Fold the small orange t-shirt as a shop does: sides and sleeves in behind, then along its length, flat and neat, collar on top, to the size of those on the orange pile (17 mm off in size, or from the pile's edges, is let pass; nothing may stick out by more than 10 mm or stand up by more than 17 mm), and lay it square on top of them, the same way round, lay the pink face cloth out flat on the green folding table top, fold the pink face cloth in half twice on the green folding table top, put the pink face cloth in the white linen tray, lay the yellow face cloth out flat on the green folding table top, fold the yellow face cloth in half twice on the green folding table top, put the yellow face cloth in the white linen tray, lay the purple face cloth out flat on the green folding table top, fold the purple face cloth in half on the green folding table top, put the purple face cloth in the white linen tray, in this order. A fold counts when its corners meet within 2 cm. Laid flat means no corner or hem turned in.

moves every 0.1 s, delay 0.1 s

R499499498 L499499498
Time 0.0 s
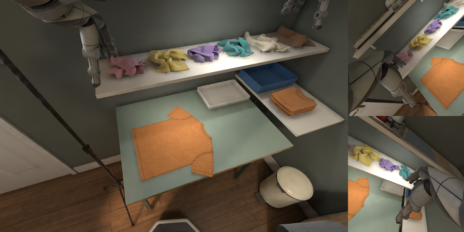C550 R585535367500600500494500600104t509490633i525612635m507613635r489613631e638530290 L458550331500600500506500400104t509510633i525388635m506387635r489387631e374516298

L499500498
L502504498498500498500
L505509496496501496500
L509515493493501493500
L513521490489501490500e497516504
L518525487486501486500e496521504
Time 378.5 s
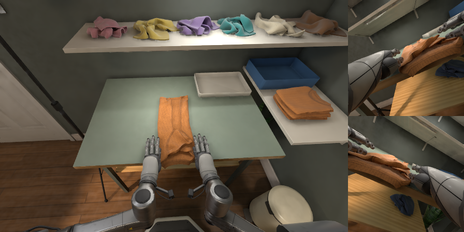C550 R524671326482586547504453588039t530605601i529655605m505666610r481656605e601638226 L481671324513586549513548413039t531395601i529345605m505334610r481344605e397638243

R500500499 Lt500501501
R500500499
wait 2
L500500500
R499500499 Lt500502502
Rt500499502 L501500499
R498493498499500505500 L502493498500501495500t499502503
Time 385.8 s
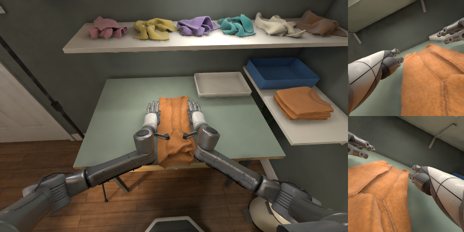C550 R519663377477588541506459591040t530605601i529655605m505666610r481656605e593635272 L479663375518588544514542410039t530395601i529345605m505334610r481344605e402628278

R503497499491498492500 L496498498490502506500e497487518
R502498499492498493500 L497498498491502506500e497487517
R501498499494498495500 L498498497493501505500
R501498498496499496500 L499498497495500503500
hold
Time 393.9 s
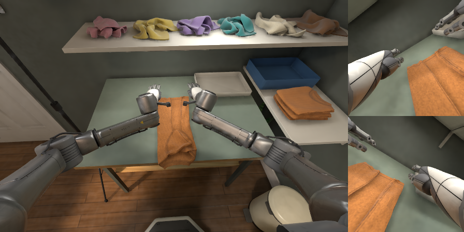C550 R523653405489596526498473596040t530604601i529655605m505666610r481656605e591617302 L477653402509596527508526404039t530396601i529345605m505334610r481344605e409611303

R495490509495499501500 L503490510495500499500
R495488511494499501500 L503488512494500498500
R495487512493499501500 L503487513493501499500
R494486512493499501500 L504486513493501499500
R493485512493499501500 L504486513494501498500
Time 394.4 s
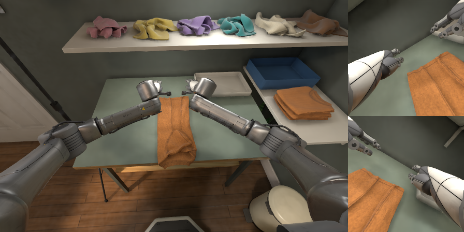C550 R520647410486598515497484599040t530604601i529655605m505666610r481656605e587611310 L479648408511598516507515401039t530396601i529345605m505334610r481344605e412604309

R494487512494500500500 L503487512494501498500
R495489509496500500500 L503489509495500499500
R497492505497499500500 L502492505497500500500
hold
R499497500 L500498499
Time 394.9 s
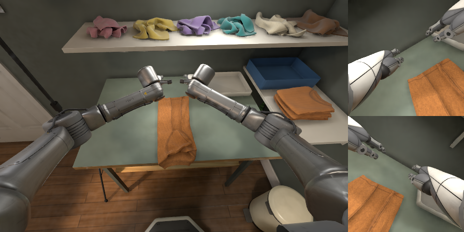C550 R518642415486599506496493600040t530604601i529655605m505666610r481656605e583603317 L481643413513599507506506400039t530396601i529345605m505334610r481344605e417597315

Le501497502
hold
hold
hold
Lt498509509i499505506m500503503
Lt491540529i499513514m500514513r501506506
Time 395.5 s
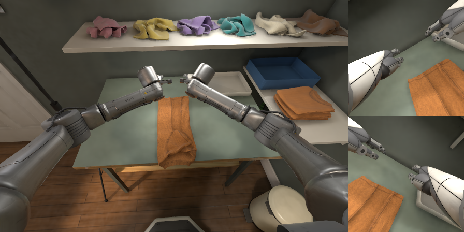C550 R518642415486599506496493600040t530604601i529655605m505666610r481656605e582603318 L481643413513599507506506400039t530396601i529345605m505334610r481344605e417596316

Lt484576535i497529523m501529520r504517514
Lt482597521i497536523m502538518r506530521
Lm501533512r506534518
Lt494542495i499514506m500521505
Lt498517496m500511502r501512504
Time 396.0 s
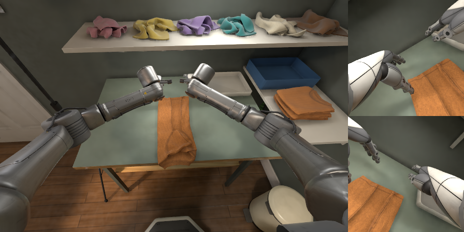C550 R518642415486599506496493600040t530604601i529655605m505666610r481656605e582603318 L481643413513599507506506400097t511493637i525383633m506376633r487374627e417596316

hold
Lr500502501
Rt498491509i500495506m500497503 Lm500501500
Rt491461529i499486514m501485513r501494506
Rt484424535i497469524m502468521r504483514
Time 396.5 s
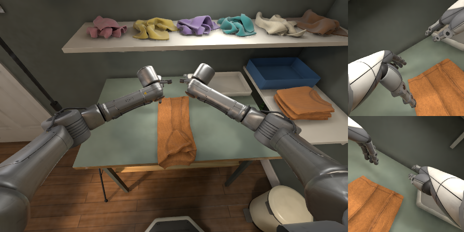C550 R518642415486599506496493600040t530604602i529655605m505666610r481656605e582603318 L481643413513599507506506400104t509510633i525388635m506387635r488387631e417596316

Rt482403521i497469521m502464518r506473519
Rm501466511r506466518
Rt494459496i499486507m500478505r503477511
Rt498483496m500489502r501486505
hold
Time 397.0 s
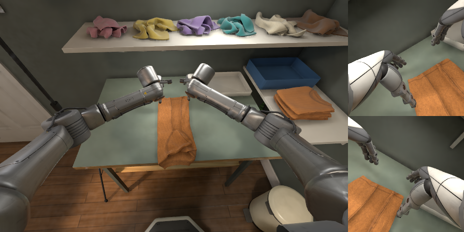C550 R518642415486599506496493600104t510497635i525617633m506616635r488618630e582603318 L481643413513599507506506400104t509510633i525388635m506387635r488387632e417596316

Rt500501500i500494501m500497500r500496501 Lt501496501i500505501m500502500r500502500
R500499500499500500500t501506501i500492501m500494500r500494500 L499499501499500499500t501493501i500508501m500506500r500505500
R500500502498500500500t501509500i500490500m500491500r500491500 L499500503498500499500t501491500i500510500m500509500r500508500
R500501505497500500500t502510500i500490500m500490500r500490500 L500500504497501500500t502490500i500510500m500510500r500510500
R499501506496500500500t502509500i500490500m500490500r500490500 L499501505497501500500t502490500i500510500m500510500r500510500
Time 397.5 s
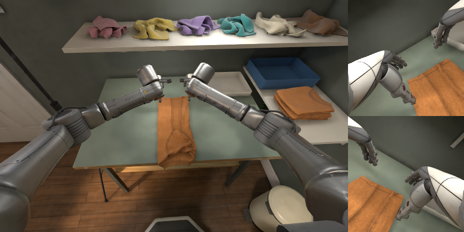C550 R518643416486599505496495600092t510497634i525604636m506607635r488608631e582602318 L481643413514599505506504400092t510503634i525396635m506393635r488392632e417595316

R499501505496500500500t502509500i500490500m500490500r500490500 L499502505496500500500t502490500i500510500m500510500r500510500
R500503504497499500500t502510500i500490500m500490500r500489500 L499503505496500500500t502490500i500511500m500511500r500510500
R500503504497499500500t502510500i500490500m500489500r500489500 L500503504497500500500t502489500i500511500m500511500r500511500
R500503504t502510500i500490500m500489500r500489500 L500503503498500500500t502490500i500511500m500511500r500511500
R499504503498500499500t502510500i500489500m500489500r500490500 L499504503498501500500t502491500i500510500m500511500r500511500
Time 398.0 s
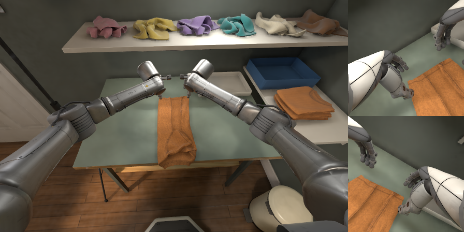C550 R518645419486599498495501600063t512511634i525589635m506592635r488592631e578599321 L480645416514599499505498400062t512488634i525412635m506408635r489407632e422592319

R499504503498500499500t501509500i500489500m500489500r500490500 L499504503t501491500m500511500r500511500
R500504502498500500500t501509500i500495500m500495500 L499504502499500500500t501491500i500505500m500506500r500505500
R500505501t500502500i500496500m500495500r500495500 L500505502499500500500t500498500i500504500m500505500r500505500
R500506501499500500500t500503500m500496500r500496500 L500506501499500500500t500498500m500503500r500504500
R500507501t500501500m500499500 L499507500499500500500m500501500
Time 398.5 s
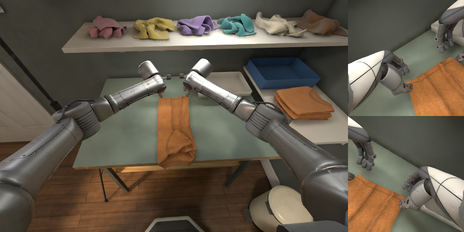C550 R517648421486599494494506600034t514526634i525575636m506577635r488577631e574598323 L481648418514599495504494400033t515474634i525425635m506424635r489423632e426592320

R499506500t500507499i500496499m500498499 L499507500499500500500t500493499i500504499m500501500
R500506500500500500500t500502500i500501500m500499500 L500506500t500499500i500501500
R500505500t500503500i500499500m500498500 L500504499t500498500i500502500m500501500
R500503499t500498500i500502500 L500503499t500502500i500498500
Rt500499500i500501500 Lt500501500
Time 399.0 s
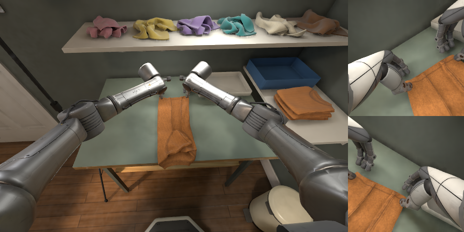C550 R517652422486599492494507600028t515529634i525572635m506573635r489574631e572598323 L480652419514599493504492400027t515471634i525428635m506426635r489426632e428592320

hold
Rm500501500 L499499498
hold
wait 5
R500500498 L500500499
R500502497 L500502499
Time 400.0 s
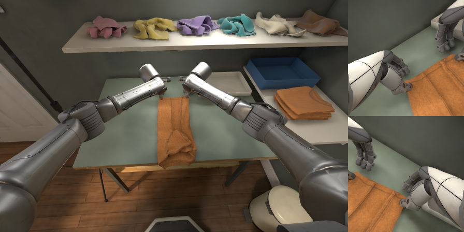C550 R517652422486599493494507600029t515528634i525573635m506574635r489574631e572599323 L480653419514599493504493400029t515472634i525427635m506426635r489426632e429592320

R499504497 L500504498
R499505498 L500505498
R499506498 L500505498
R500506498 L500504498
R500504498e496497502 L499503499501500500500
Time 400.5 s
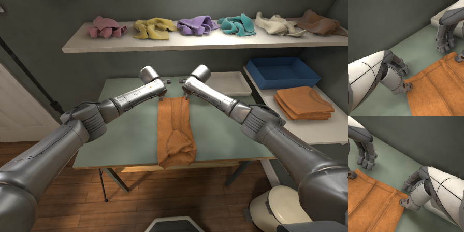C550 R517656421486599492494507600029t515528634i525573635m506574635r489574631e571600322 L480656419514599493504492400029t515472634i525427635m506426635r489426632e430593320

R500502498 L499502499
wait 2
Rm500499500
hold
Rt500501500i500499500r500499500 Lt500499500m500501500r500502500
R500500497t501504500i500495500m500495500r500495500 L500500497t501496500i500503500m500504500r500505500
R500500495 L500500495r500506500
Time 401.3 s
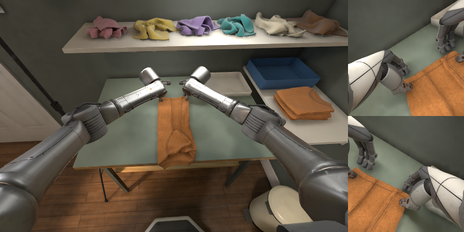C550 R517657421486599493494506600029t515528634i525573635m506574635r489574631e571600322 L480657420514599494504493400029t515472634i525427635m506427635r489427632e430594319

R500500495t501504500i500495500r500495500 L500500494t501496500i500503500m500504500r500506500
R500500495t500503500i500495500m500495500r500495500 L500500495t500497500i500503500m500504500r500506500
R500500495t500503500i500495500r500495500 L500500495t500497500i500503500m500504500r500506500
R500500495t500503500i500495500m500495500r500495500 L500500495i500503500m500504500r500506500
R500500495t500503500i500495500m500495500r500495500 L500500495t500497500i500503500m500504500r500506500
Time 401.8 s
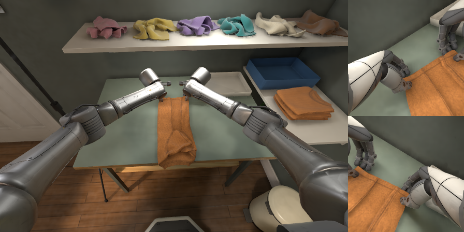C550 R517657420486599493494506600016t516534634i525565635m506567635r489565631e573601321 L480657418514599494504493400018t516466634i525432635m506433635r489436632e428595319

R500500495t500503500i500495500m500495500r500495500 L500500495i500503500m500505500r500506500
R500500496t500503501i500494500m500495500r500495500 Lt500498500i500504500m500505500r500506500
Rt500503501i500494500m500495500r500495500 Lt500498501m500505500r500506500
Rt501504500i500494499m500495500r500495500 Lt500497501i500504501m500505500
Rt501506500i500493499m500495500r500495500 Lt501496500i500504500m500506499r500503499
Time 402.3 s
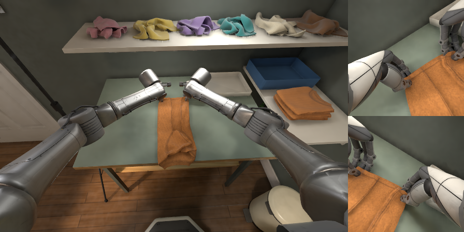C550 R517657418486599493494506600004t517539635i525558636m507561635r489558631e574602321 L480657417514599494504494400010t516463634i525436635m506437636r489446632e427596318

Rt501506500m500494500r500495500 Lt501494500i500506500m500507499
Rt501507500i499496499m500494500 Lt501494500i500506500m500507499
Rt501503499m500493499 Lt501494500i500506500m500507499
Rt501511497i498496499m500496498 Lt501493499i500507499m500507499
Rt502517495i497492497m499495497 L499501498t501492499m500507499
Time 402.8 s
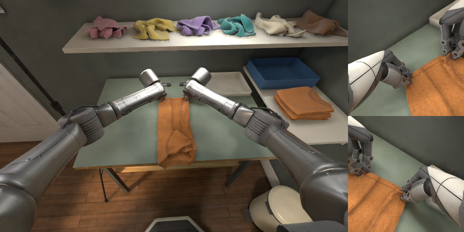C550 R517657418486599493494506600000t517540636i526555636m507556637r489551631e574602321 L480657417514599494504493400000t517459636i525443636m507442636r489449631e427596318

Rt503522493i497490496m499494496 Lt501489497i498506498m499504498
Rt503521493 Lt502483495i497508497m499507497
Rt503521493 Lt503478493i497511496m499508496
R500499498t503521493 L499500498t503479493
R500496497t503521492 L499497497t503479493
R500492496501500500500t503521492 L500493495501499500500t502480493
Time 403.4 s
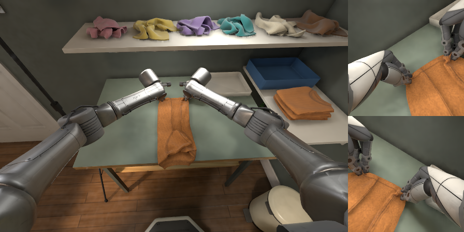C550 R517657418486599493494507600000t517541636i526554636m506555636r489551631e574602321 L480657417514599494504493400000t517457636i526445636m507443637r489449631e427596318

R500487495502500500500t502517495i498492497m500495498 L500488494502499500500t502480493
R500485494502500500500t502513496i498494498m500497499 L500485493502500500500t502484495i497509497m500507497e491497500
R500485493502500500500t502513496 L500485492502500500500t502488496i497507497m500506497e490496500
R501487493502500500500t502513496 L499487493502500500500t502487496
R501490494502500500500t502513496 L499491495502500500500t502488496
